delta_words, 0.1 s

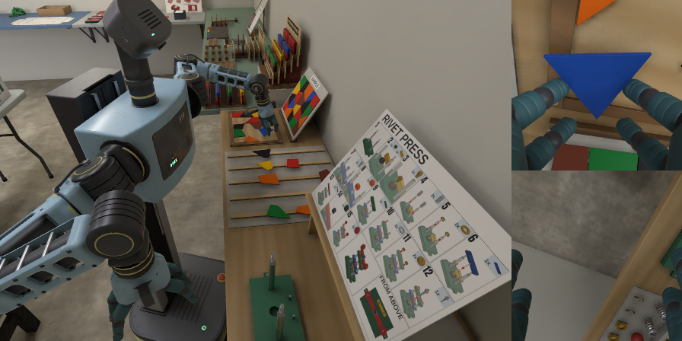R -183 518 255, -1 100 0, 87 0 50, 112, tips 19 -66 131, 19 66 131, -19 66 131, -19 -66 131. L 62 694 1156, 23 97 7, -33 1 94, 40, tips 18 28 131, 19 -29 131, -19 -25 130, -19 25 130. Base. Camera 747, 0 63 78, 100 0 0

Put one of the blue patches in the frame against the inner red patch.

R right 0r500500500 L left 47 down 1 away 69 ccw 5 close 15t500497499i500504499m500500500r500500500 B500500500
